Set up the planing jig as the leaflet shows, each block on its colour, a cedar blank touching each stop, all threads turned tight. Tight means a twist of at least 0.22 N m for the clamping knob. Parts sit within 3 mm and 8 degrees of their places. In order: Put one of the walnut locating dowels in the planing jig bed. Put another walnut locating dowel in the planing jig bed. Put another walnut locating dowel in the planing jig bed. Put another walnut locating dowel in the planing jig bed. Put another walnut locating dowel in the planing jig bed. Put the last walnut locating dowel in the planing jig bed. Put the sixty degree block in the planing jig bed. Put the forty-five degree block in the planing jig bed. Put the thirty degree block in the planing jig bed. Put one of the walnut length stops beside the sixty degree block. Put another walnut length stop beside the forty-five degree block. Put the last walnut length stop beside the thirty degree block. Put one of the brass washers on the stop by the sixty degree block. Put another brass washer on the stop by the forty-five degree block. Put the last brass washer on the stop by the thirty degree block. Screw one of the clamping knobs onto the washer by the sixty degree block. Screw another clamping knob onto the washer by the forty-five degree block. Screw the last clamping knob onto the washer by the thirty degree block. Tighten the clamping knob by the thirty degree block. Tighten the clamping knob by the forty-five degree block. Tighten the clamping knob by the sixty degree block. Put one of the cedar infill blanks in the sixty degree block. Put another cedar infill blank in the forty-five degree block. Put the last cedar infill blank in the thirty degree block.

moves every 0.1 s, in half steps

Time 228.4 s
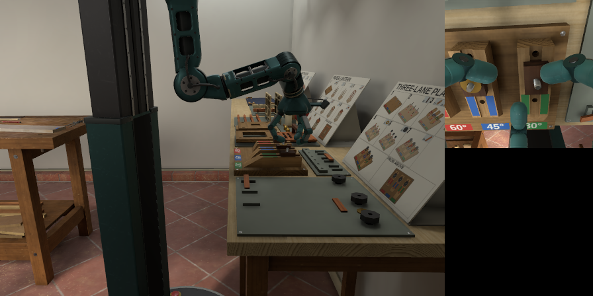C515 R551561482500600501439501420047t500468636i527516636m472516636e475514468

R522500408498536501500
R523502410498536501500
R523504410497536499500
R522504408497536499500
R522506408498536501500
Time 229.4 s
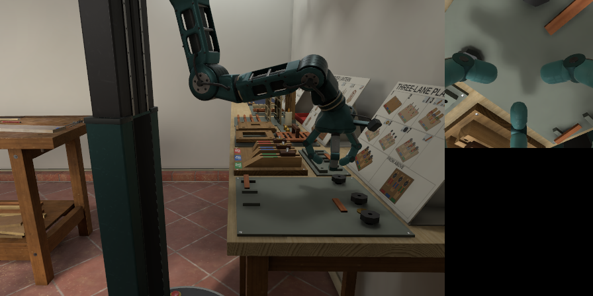C515 R564565432500600501402500478047t500468636i527516636m472516636e489512459

R521516411497536499500
R522520413497536499500
R520524418497534499500
R515526433497530499500
R512526456498522501500
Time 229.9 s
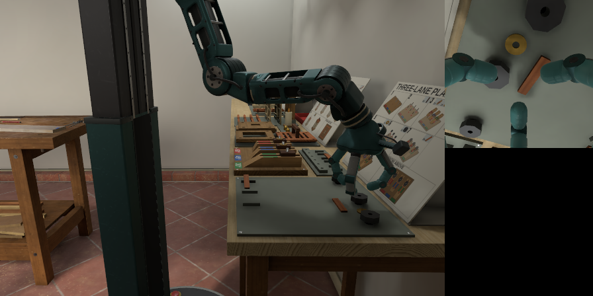C515 R569571409500600500401500511047t500468636i527516636m472516636e498508449

R507520475498514501500
R503510492
hold
R499500503
hold
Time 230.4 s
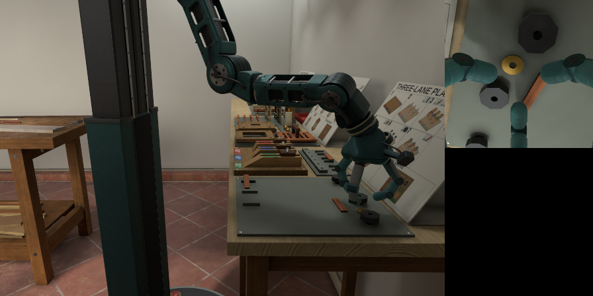C515 R570573406500600500401500517047t500468636i527516636m472516636e500507448

R498506501
R499520503
R499528503
R500530500
R500526500
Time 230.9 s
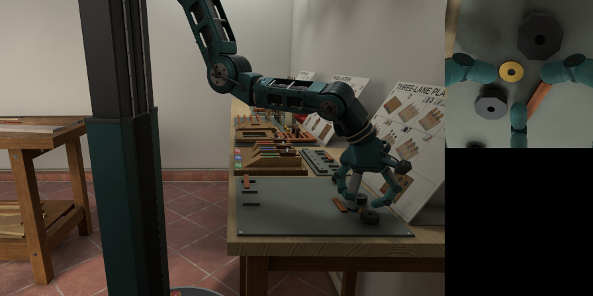C515 R570579406500600500401500517047t500468636i527516636m472516636e501507447

R500520500
R500512500
R500506500
Ri500500501
Rm500500501
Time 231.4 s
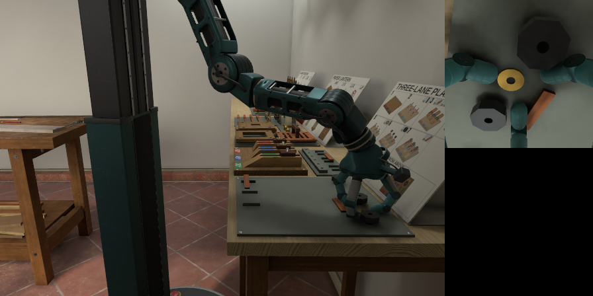C515 R570582406500600500401500517047t500468636i527516636m473516636e501507447

hold
Rt500504501i496498501m504498501
hold
Rt500504500i496498500
Rt500505500i496497500m504498500
Ri496497500m504498500
Ri496498500m504498500
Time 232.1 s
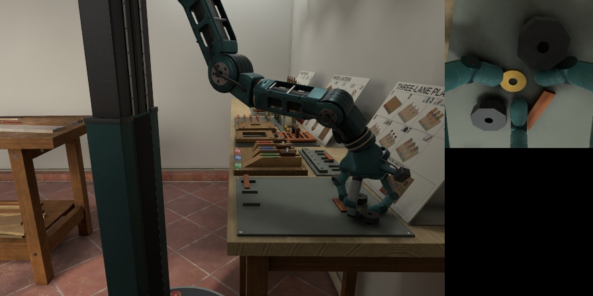C515 R570582406500600500401500517034t500475636i522512636m478513636e501507447

R498502501t500503500i496498500m504498500
Rt500503500i496498500m504498500
Rt500503500i496498500m504498500
Rt500503500i496498500m504498500
Rt500504500i496498500m504498500
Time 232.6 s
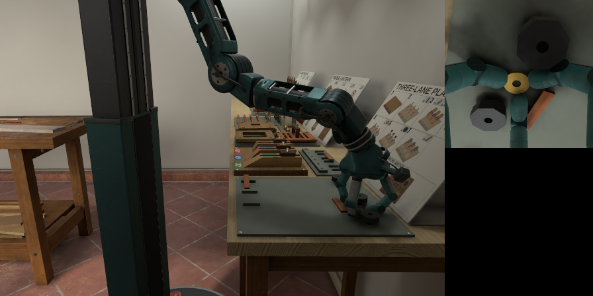C515 R570582406500600500401500517023t500479636i516509636m483510636e501507447

Ri496498500m504498500
Rt500499500i501500500m501499500
Rt500501499i498499498m502499498
Rt500502498i496497497m504498497
hold
Rt500503499
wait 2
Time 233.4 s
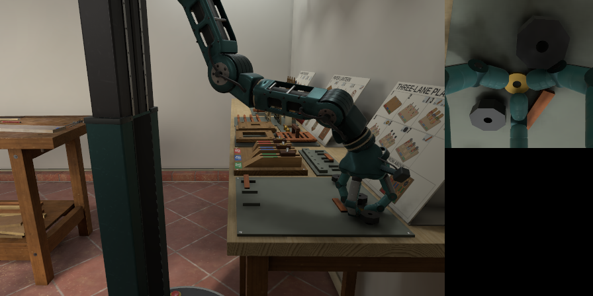C515 R570582406500600500401500517020t500480636i515509636m485509636e501507447

R500490500
R499476503
R496462517500496500500
R490458537502490499500
R479462563500482500500
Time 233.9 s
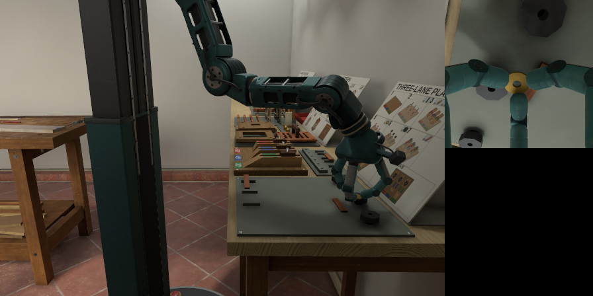C515 R568573412500600500401500511020t500480637i515509636m485509636e497509450

R471468586500476500500
R468474598500474500500
R469476600500476500500
R468480600503476501500
R468482600503474501500
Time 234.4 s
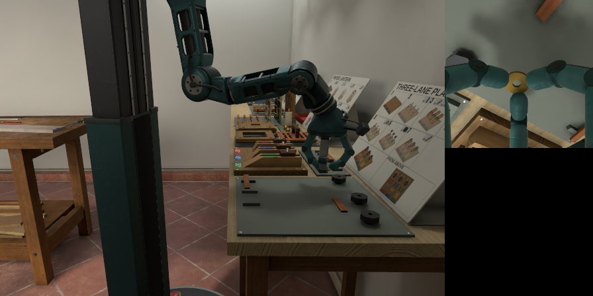C515 R559567439500600500401500488020t500480637i515508636m485509636e483514463

R468482598501474502500
R467482601501474502500
R468486600502474499500
R468488600502476499500
R469490596503476501500
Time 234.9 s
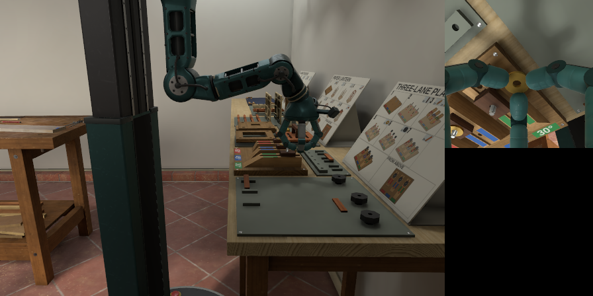C515 R549562466500600499407500464020t500480637i515508636m485509636e469514468

R471494586503478501500
R478502566503484501500
R486506545502488499500
R494506522
R500502506
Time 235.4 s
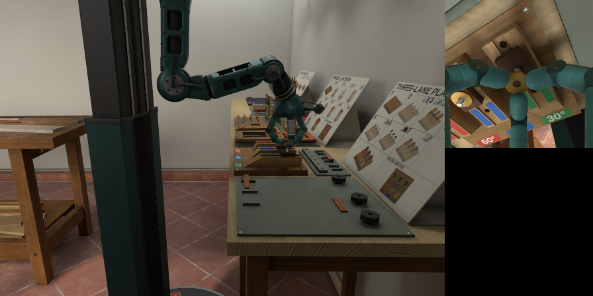C515 R545563479501600500412500453020t500480637i515508636m485509636e464514467

hold
hold
R500502500
R500506500
R500506500
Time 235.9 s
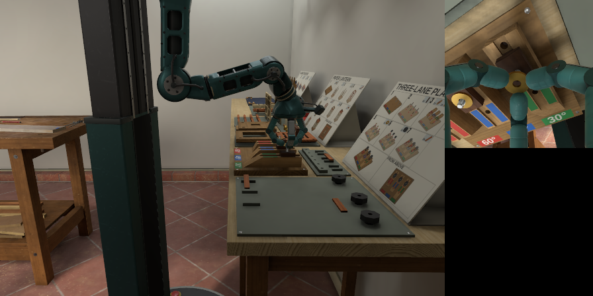C515 R545563479501600500411501453020t500480637i515508636m485509636e464514467

R500506500
R500508500
R500508500t500504497m504497498
R500508500
R500508500
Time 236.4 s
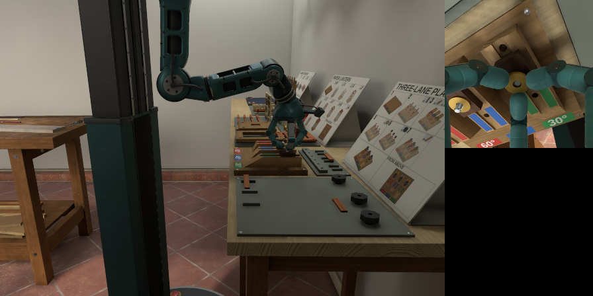C515 R545565479501600500411501453020t500480636i515508636m485509636e464514467

hold
R500502500
hold
R500500500
hold
R500502500
R500504500
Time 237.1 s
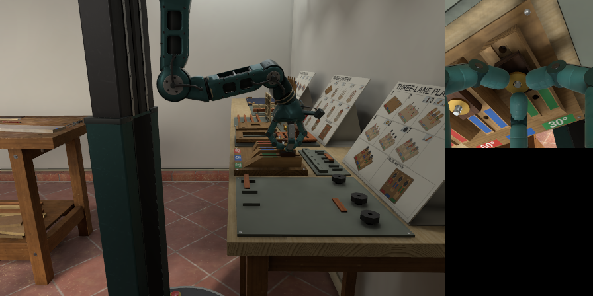C515 R545566479501600500411501453020t500481636i515509636m485509637e464514467

R500506500
R500506500
R500506500
hold
R500502500
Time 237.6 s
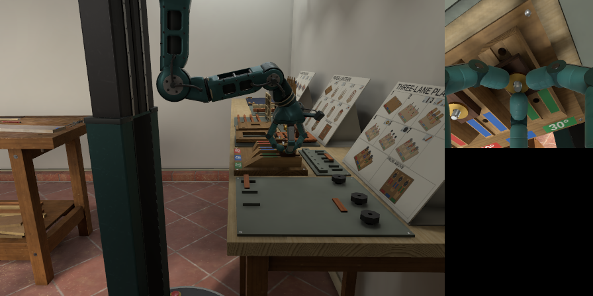C515 R545567479501600500411501453020t500481636i515509636m485509636e463514467

hold
hold
Rt500501499i498499499m502498499
Rt500501500i499500500m501500500
Rt500499500i501501500m499500500
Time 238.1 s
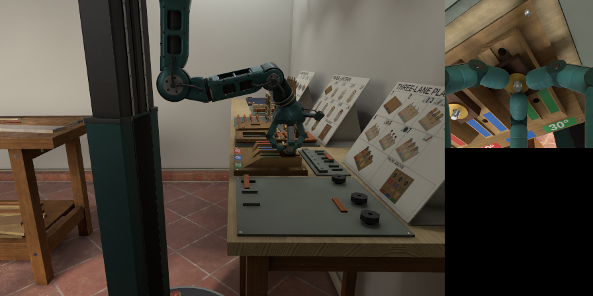C515 R545567479501600500411501453020t500480636i515509636m485509636e463514467

Rt500498500i502501500m498501500
Rt500497500i503502500m497502500
Rt500496500i503502500m497502500
Rt500495500i506504500m493504500
Rm493504500
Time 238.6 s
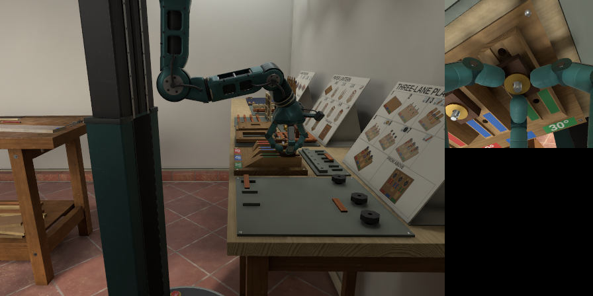C515 R545568479501600500411501453031t500475636i520511636m480512636e463514467

hold
Rm498501500
hold
Rm501499500
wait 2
R501492497
R502476495
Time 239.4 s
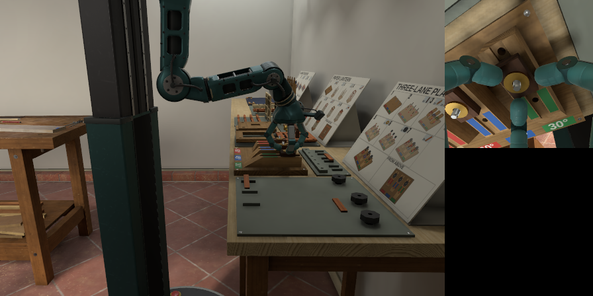C515 R545566479500600500412500453036t500474636i522513636m477513636e463514467

R506462482
R511454460
R516454445
R516460441
R515468448
